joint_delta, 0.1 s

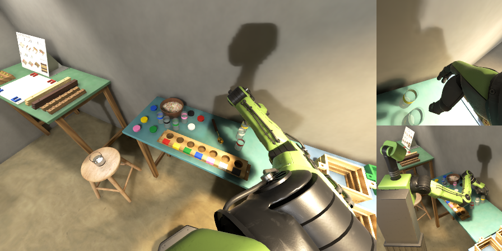R joints 14 49 87 -113 92, 394 -592 153, -9 -16 -98, -34 -92 18, 66, tips 15 6 124, 24 87 126, 6 87 125, -10 40 66. Torso joints 749. Base. Head -30 49. Camera 118 -40 702, 57 -33 -75, -50 -87 0

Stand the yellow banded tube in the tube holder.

R549486443500504501t500500500i500500500m500499500r500500500 B500500500 E500500
